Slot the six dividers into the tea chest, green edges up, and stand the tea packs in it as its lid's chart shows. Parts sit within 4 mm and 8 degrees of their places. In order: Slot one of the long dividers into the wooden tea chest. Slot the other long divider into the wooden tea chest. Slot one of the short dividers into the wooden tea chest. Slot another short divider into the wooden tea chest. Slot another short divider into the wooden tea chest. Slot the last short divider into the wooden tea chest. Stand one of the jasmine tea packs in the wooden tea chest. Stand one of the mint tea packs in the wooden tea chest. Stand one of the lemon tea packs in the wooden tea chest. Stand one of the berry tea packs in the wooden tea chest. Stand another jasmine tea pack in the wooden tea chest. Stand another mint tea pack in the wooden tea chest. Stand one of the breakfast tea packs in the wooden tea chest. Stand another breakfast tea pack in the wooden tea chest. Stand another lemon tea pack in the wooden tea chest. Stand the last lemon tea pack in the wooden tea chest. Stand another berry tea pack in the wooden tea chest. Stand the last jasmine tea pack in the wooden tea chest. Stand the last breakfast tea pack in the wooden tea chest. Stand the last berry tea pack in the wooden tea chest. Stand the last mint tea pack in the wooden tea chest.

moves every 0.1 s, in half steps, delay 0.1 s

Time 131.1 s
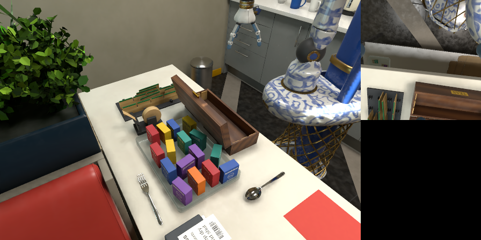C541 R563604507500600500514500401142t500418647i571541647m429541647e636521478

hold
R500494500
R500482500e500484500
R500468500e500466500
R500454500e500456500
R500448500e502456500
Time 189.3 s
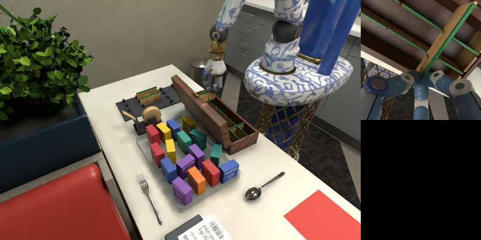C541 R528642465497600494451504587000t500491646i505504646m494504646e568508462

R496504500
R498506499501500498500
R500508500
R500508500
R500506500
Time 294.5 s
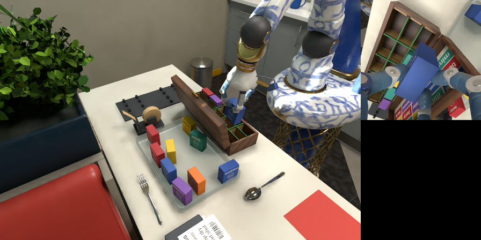C541 R537616398494599512411501454029t500473647i515514644m486514644e592504428

R500548500i498496499m501496499
R500522500t500509497i497495499m503496499
R500506500i496495498m503495498
Ri497495498
Rm502496498
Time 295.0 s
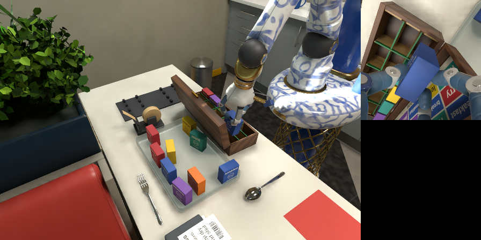C541 R537627398494599513411501454029t500473647i514515644m486514644e587507423

R500500500t500508497i498496499m502496499
R499504502497502501500
R498512504496502500500
R498522504
R499532502
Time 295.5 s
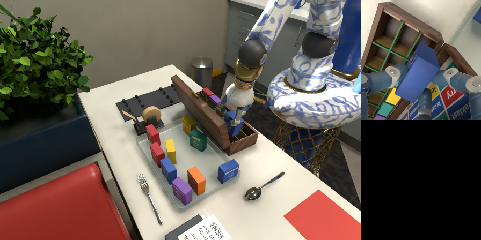C541 R537629398494599511411500454029t500473647i514515644m486514644e586507424

R500530500
R503524499t500507498m502497499
R504518497
R504512493
R502510496497500501500
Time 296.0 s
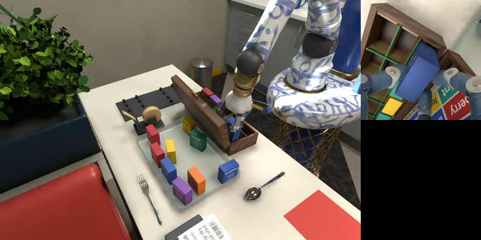C541 R537636398494599511411500454029t500473647i514515644m486515644e583510421

R499510502494500499500
R494518508489500494500t500506498m501497499
R490528511486500493500
R492536511486500493500i498497499
R494538511488500493500
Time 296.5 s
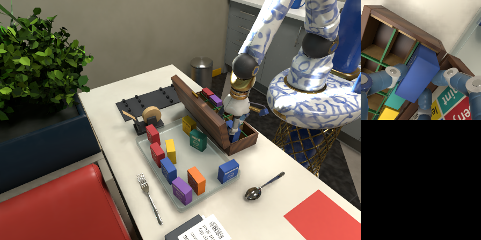C541 R536640398497600504411499454029t500473647i514515644m486515644e578512423

R495530504
R496518503
R500508500
hold
R500500500
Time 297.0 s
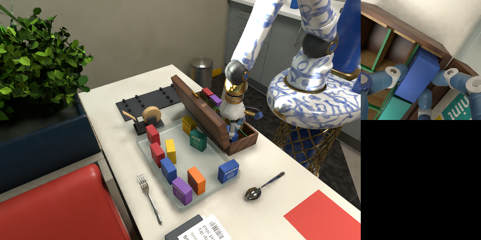C541 R535647399500600499411500454029t500473647i514515644m486515644e572515424

hold
Rt500504499m501498500
Rt500501500i500499500m500499500
R502500501t500499500i501500500m499500500
Rt500499500i501501500m499501500
Rt500499499i502501500m498501500
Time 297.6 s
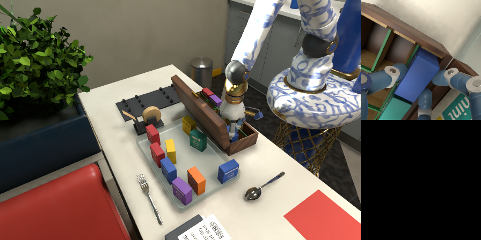C541 R536647400500600499411499454031t500471648i515515644m486515644e572515424

R502498501t500498499i503501500m497501500
R504496502t500495500i507502501m493502501
R504494502t500491500i513504502m487504502
R505490503t500493500i513503502m487503502
R507480504i510502502m489502502
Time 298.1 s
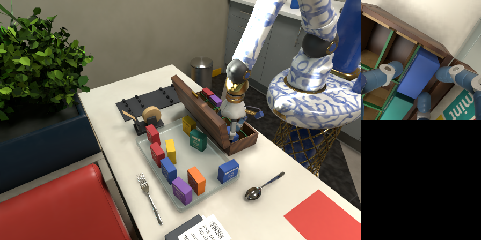C541 R536646400500600499411499454048t500464647i524518645m476518645e572515424

R511464506i506500501
R514444507
R519426510498498499500i502500500m498500500
R523410512
R519400510500498500500
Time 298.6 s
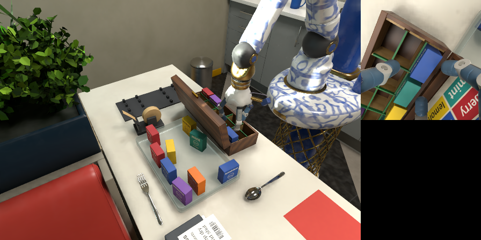C541 R540632402500600498411499454059t500462647i532519646m468519647e582508430

R499398497
R474408482500498500500
R440438464500498500500
R418468450
R405490444500498500500
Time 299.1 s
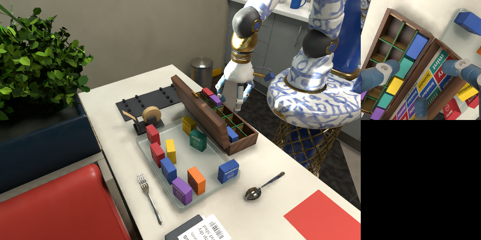C541 R533611398499600498412498452060t500462647i533519646m467519647e594502435

R405498441
R405500444
R404500443500498504500
R404502443
R405502441
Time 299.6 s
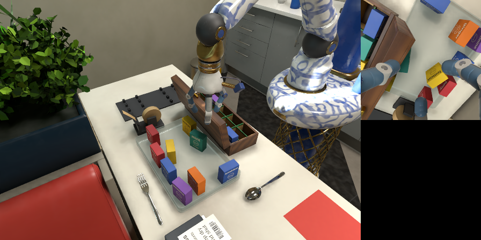C541 R508610382499600498413498451060t500462647i533519646m467519647e574513425

R404504443498498504500
R405508444
R409524445498498504500
R418546450
R441574462498498504500
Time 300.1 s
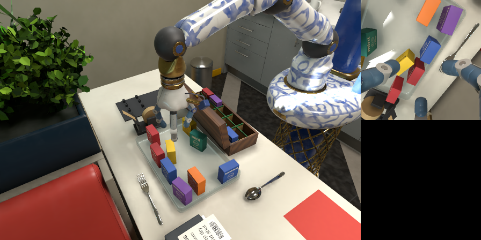C541 R484613368498600498413497450060t500462647i533519646m467519647e556535413

R463596476
R481602490499498506500
R493596496
R498574499
R500552500
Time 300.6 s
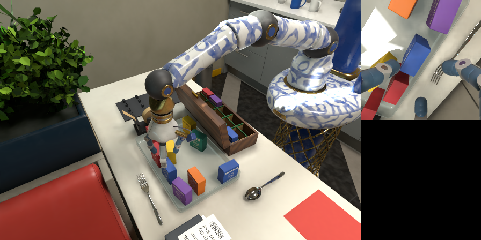C541 R477636364496600498414495449060t500462647i533519646m467519647e548555407

R499528502
hold
hold
hold
R500510500t500503500i498498500m502498500
R500520500t500506498i493496498m507496498
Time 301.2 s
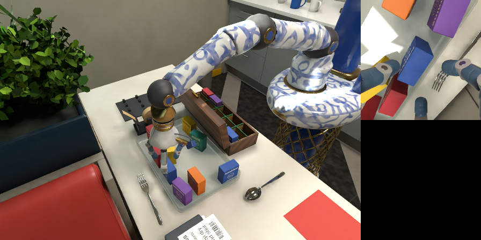C541 R477641364495600497414495449060t500462647i533519646m467519647e547557407

R499526502t500502500i498499500m502499500
R501524503t500499500i501501500m499500500
R502524501
R500520500
hold
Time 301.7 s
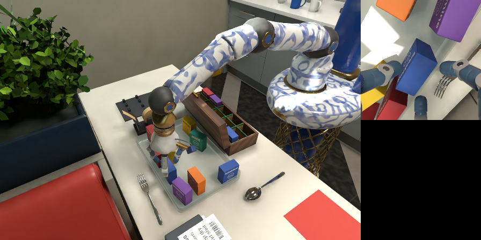C541 R477647364495600497414495449055t500464646i531518646m469518646e546560406

R500502500
hold
hold
R500500500t500505500i496497500m504498500
R500502500t500511500i491495500m509495500
Rt500511500i491494500m510495500
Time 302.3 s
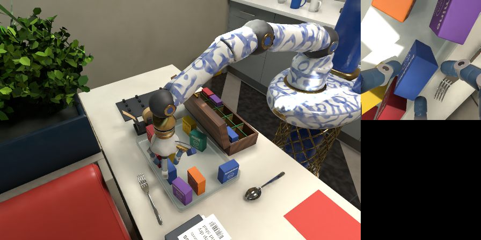C541 R477649364495600497414495449055t500465646i531518646m469517646e546561406

Rt500503499i496498499m504498499
Rt500510495i487492494m513492494
R500496500t500519491i478486488m521486488
R500482500t500521490i476485486m524485486
R502462501t500522490i484486490m517486490
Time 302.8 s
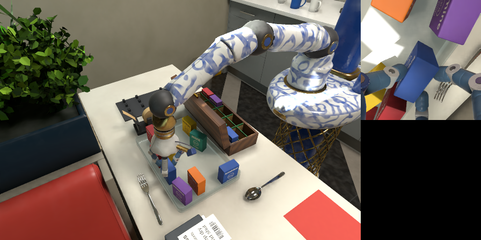C541 R477649364495600497414495449031t500473646i517513643m483513643e546561406

R501436503t500524490i492486495m509486494
R501416503t500522491i493488495m508488494
R505404507t500520492i494489495m507489495
R511400513501500498500t500518493i496490496m505490496
R519398524504502497500t500516494i498491497m503491497
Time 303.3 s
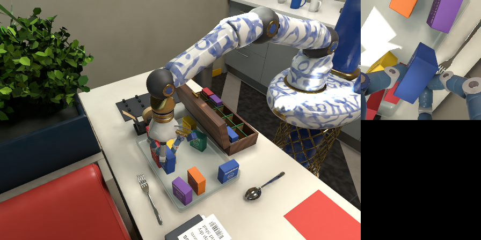C541 R478632364495600497414494449022t500473646i508512641m492512641e549552408

R528400533505502498500t500515495i499492499m501491498
R536404544505502498500t500514495i501492499m500492498
R543412552505502498500i501493499m499492499
R551428563505502498500t500513495i501493499m498493499
R559442572505502498500t500512496i502494500m498494500e554420551
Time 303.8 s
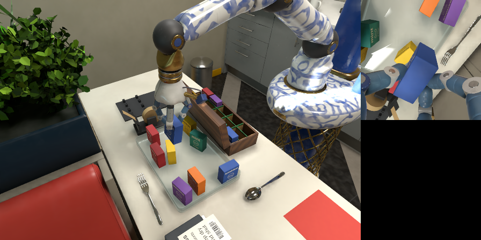C541 R485606374495600500413496450023t500472646i509512641m491512641e558532415

R565460579506502497500i503494500m498494500
R569476584506502497500i503495500
R569490584t500511496i503495500m498495500
R570498586505502498500i503495500m497495500
R572500587506502497500
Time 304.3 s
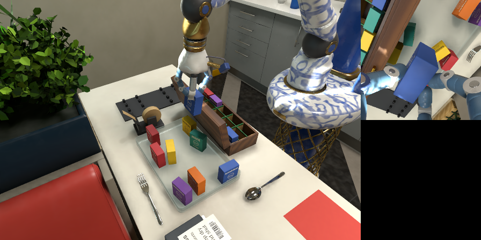C541 R502597394496600504413498451024t500472646i509512642m490512642e575512428

R572502587506502497500t500510497i504495501
R570510586506502497500
R569520584506502497500
R565536579506502497500
R560550575505502498500m496496501
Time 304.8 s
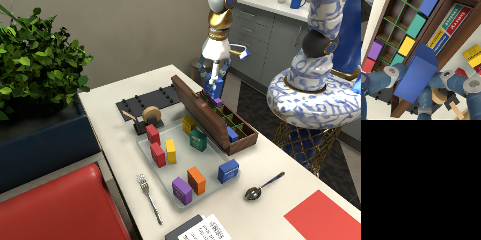C541 R521599417497600509412501452024t500472647i510512642m490513642e592503438

R553568566505502498500t500510497i504496501
R544580557505502498500t500509497
R537586546505502498500m496496501
R529582535505502498500i504496500
R520564522t500508497
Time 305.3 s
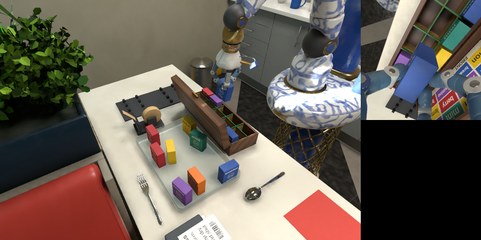C541 R534617434498599513411504454025t500472647i511513642m489513642e595502440

R510544512i503497500
R504522505
Rt500509497i501496500m498496500
Rt500510496i502495500m498495499
hold
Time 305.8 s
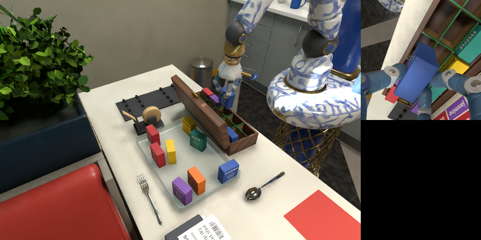C541 R537628437499599514411505454026t500472647i512513642m489513643e590504439

R500500500m498495500
R500504500502502501500t500511497i501494500m499494500
R502506501t500512496i500494499m500493499
R501506503
R499508502t500511496m499494499
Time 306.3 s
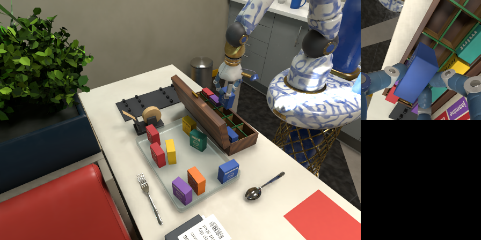C541 R537628437498599515411505455025t500472647i511513642m489513642e589504439

R500518500i502495500m498495500
R500530500502502501500t500510496
R500530500i503495500m497495500
R501524498500500500500
R503518495t500509497
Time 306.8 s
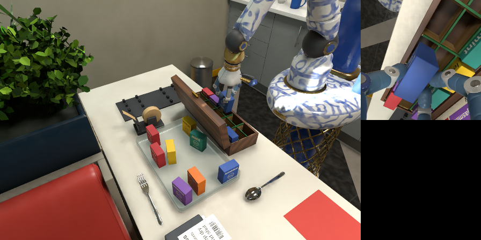C541 R537634437498599516410506456026t500472647i512513642m489513642e585506437

R504512493
R502510496498500499500t500511496i501494499m499494499
R498512504495500497500
R494520511489500494500
R492530511485500494500i501494500m500494500
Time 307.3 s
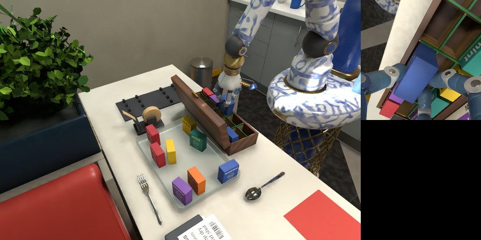C541 R537638436499599514410506456025t500472647i511513642m489513642e581507437

R492538511483500493500t500512496i500494500
R494540508488500493500
R497534505493500496500t500511496i501494499m499494499
R499522502t500510496i502495499m498495499
R500510500t500510497i503495500m497495500
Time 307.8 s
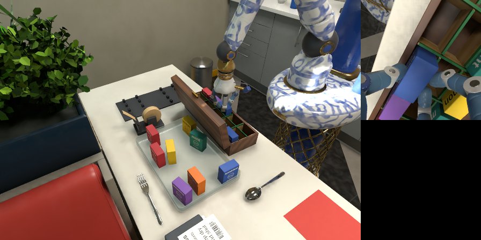C541 R536647438505600503411506455025t500472647i511513643m489513643e571513443

Rt500509497i503496500m497496500
R500500500t500510496i502495500m498495500
hold
Rt500510497i501497500m499497500
Rt500502498i508501502m492501502
R498500499t500489500i520508504m480508504
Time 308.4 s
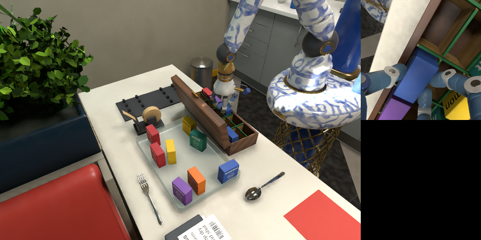C541 R536649438505600503411505455026t500472647i512513642m489513642e570513443

Rt500480500i528513504m472513504
Rt500480500i525510502m474510502
Rt500488500m484506500
R500498500m493501500
hold
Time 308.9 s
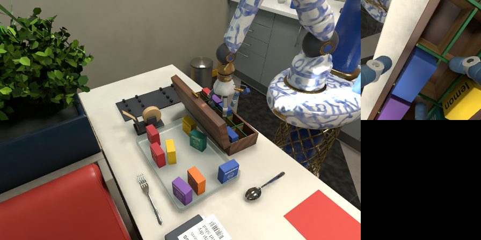C541 R536649438505600503411505455081t500451646i541525646m458525646e570513443

R500496500
R500482500
R498462499
R495440493500502500500
R487422486500504500500
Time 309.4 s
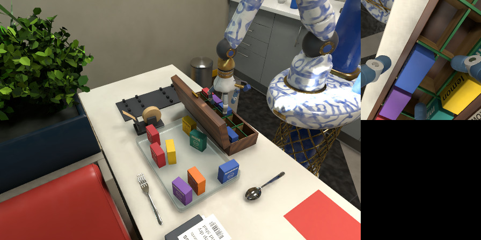C541 R536643438504600503411505455083t500451646i543525646m457525647e573511443

R480408478500506500500
R473402470500508500500
R462406460498510499500
R452414450497510501500
R438432438499510502500
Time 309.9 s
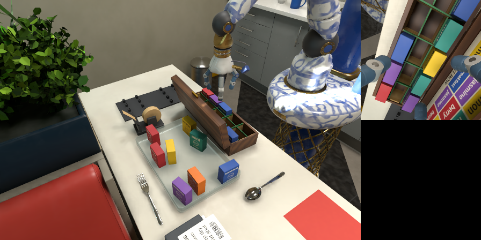C541 R528619430504600502408504462083t500451646i543525646m457524647e587504442

R431452430499510502500
R424474422500510500500
R420488420499508502500
R421502418499508502500
R422514421498510504500
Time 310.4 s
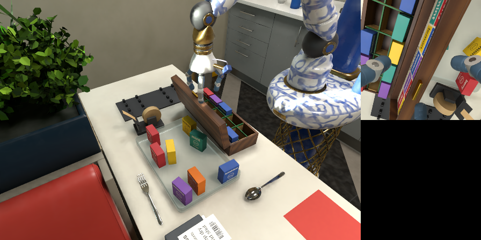C541 R509609411503600502405503470083t500451646i543525646m457524647e577509436

R425534424498510504500e428558465
R431552430498510504500
R439572439496510503500
R450584449498510504500
R460592461498508504500
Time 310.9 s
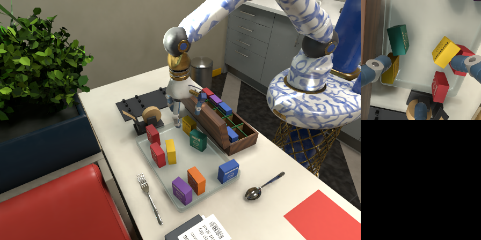C541 R491622393502600501402502479083t500451646i543525646m457524647e559525426

R471592469497506505500
R482574482498504504500
R491552491
R496528498499502502500
hold
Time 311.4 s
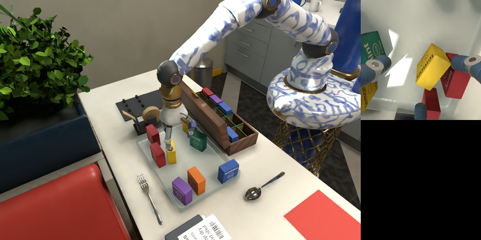C541 R485640387501600500402501483083t500451646i543525646m457524647e550540420

hold
hold
R500510500i499499500
R501522498500502500500
R501528498
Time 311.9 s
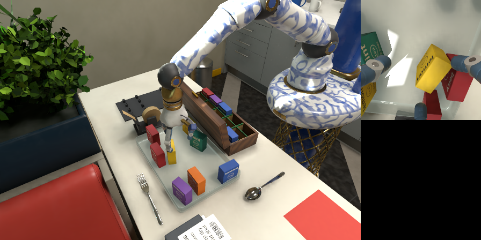C541 R485642387500600500401500484083t500451646i543525646m457524647e549540419

R498526499499502502500
R500524500
R500520500
R500512500
hold
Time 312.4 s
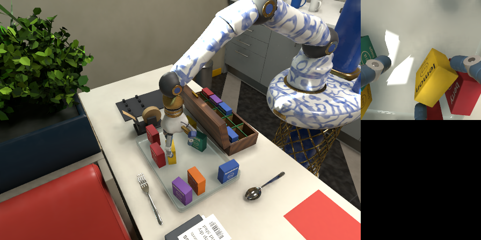C541 R485649387500600500401500485082t500451646i542524646m457524647e548544418

hold
hold
Ri494496500m507496500
hold
hold
hold
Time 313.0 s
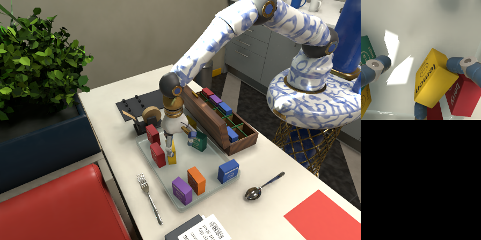C541 R485649387500600500401500485075t500451646i538521646m462522647e548544418

Ri496499500m504499499
Ri494499501m506498499
Ri492499501m508498499
Ri490499500m509498499
Ri489498499m510498499
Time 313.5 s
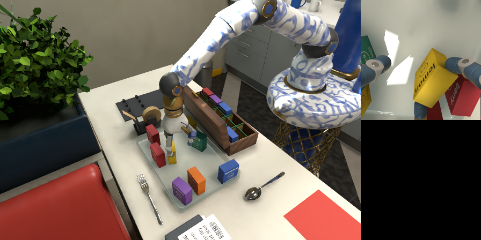C541 R485649387500600499401500485073t500451646i537521648m463520647e548544418

Ri489498498m510499499
hold
hold
R500482500
R500460500
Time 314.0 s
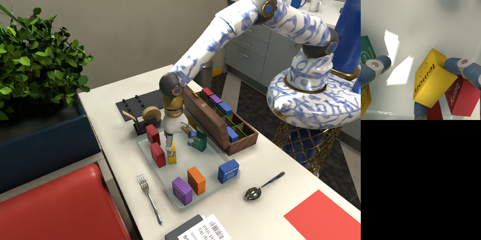C541 R485649387500600499401500485073t500450646i536521647m463521647e548544419

R503432499
R506412501
R523402503499496502500
R544404507498490504500
R564410511499486506500
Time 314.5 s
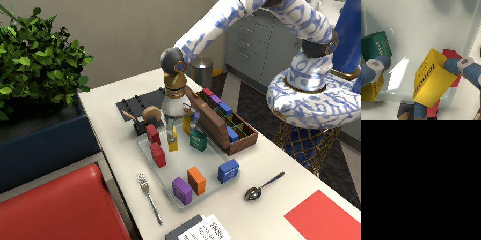C541 R488628387498600499402498483073t500450646i536521647m463521647e554533421

R578418514498484508500
R586424516498482508500
R587426523498482508500
R582428537501482507500
R574432552507486508500
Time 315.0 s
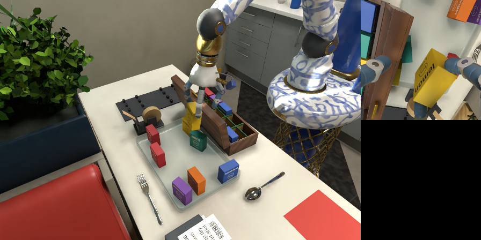C541 R509607392490599496406489468073t500450646i536521647m463521647e577511430

R559440572516494508500
R548454589525502509500
R548480593529504506500
R556506588525502504500
R564540567514498496500
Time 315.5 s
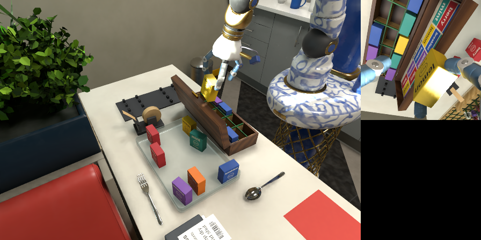C541 R524596413482598512408487463073t500450646i536521647m463521647e600501438

R571566546506494489500
R573582529500492487500
R571586519498492487500
R569582516498492487500
R563576513498492487500
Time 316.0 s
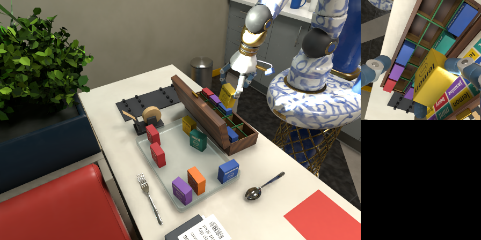C541 R543615423489598513410496457073t500450646i536521647m463521647e606499440

R545560508
R527542505497498496500
R510522503
R502508501
R500500500501500498500
